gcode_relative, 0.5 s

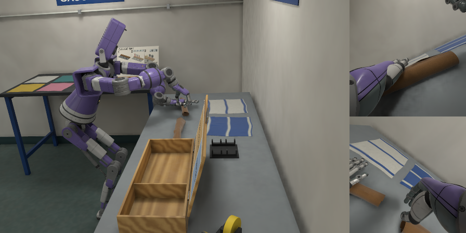R 642 -195 963, -11 0 -99, 99 1 -11, 22, tips 15 28 124, 21 65 126, 4 65 126, -13 66 121. L 650 -7 835, 53 -5 -84, -83 -24 -51, 30, tips 54 -104 75, 27 -143 97, 4 -154 102, -17 -145 98. Base. Camera 844 -2065 1628, -13 92 -37, 99 11 -6

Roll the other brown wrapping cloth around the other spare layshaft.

T1 G91 G1 X0.0 Y0.0 Z0.0 A0.0 B0.0 C0.0 S21.8
T2 G91 G1 X-0.4 Y0.2 Z0.0 A0.0 B0.0 C0.0 S30.3
T2 M100 (thumb) 2.8 0.5 -0.8
